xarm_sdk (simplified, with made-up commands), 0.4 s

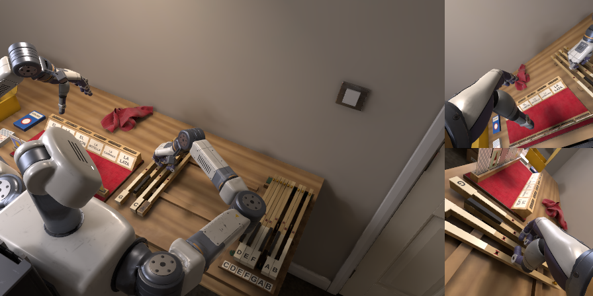R 533 91 40, 0 1 -100, 0 100 1, 5, tips 18 32 106, 18 62 108, 6 43 74, -9 40 66, -22 39 59. L 420 343 330, 0 0 -100, -100 0 0, 96, tips 15 12 123, 21 -106 124, 4 -106 125, -13 -107 122, -28 -104 102. Base. Camera -186 -459 1031, 65 29 -70, 46 -89 6
right.set_servo_cartesian([533.3, 91.4, 40.5, 179.2, -0.3, -179.9])
right.set_gripper_position(45)
right.move_thumb(17.7, 32.2, 106.1)
right.move_index(17.9, 61.6, 107.6)
right.move_middle(6.3, 43.1, 74.0)
right.move_ring(-9.5, 40.2, 66.0)
right.move_little(-21.7, 39.0, 59.1)
left.set_servo_cartesian([419.7, 342.8, 330.1, 179.9, 0.0, -90.0])
left.set_gripper_position(850)
left.move_thumb(15.1, 12.0, 123.1)
left.move_index(21.1, -105.7, 124.2)
left.move_middle(4.0, -106.2, 125.3)
left.move_ring(-12.5, -106.9, 121.6)
left.move_little(-28.1, -104.4, 102.2)
base.move(0.0, 0.0, 0.0)

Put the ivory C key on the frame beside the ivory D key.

right.set_servo_cartesian([532.7, 90.0, 36.1, 179.1, -0.2, -179.9])
right.set_gripper_position(44)
right.move_thumb(17.8, 32.1, 106.1)
right.move_index(17.9, 61.4, 107.5)
right.move_middle(6.3, 43.2, 74.2)
right.move_ring(-9.5, 40.2, 66.1)
right.move_little(-21.5, 39.3, 58.4)
left.set_servo_cartesian([419.8, 342.7, 330.1, 179.9, 0.0, -90.0])
base.move(0.0, 0.2, 0.0)
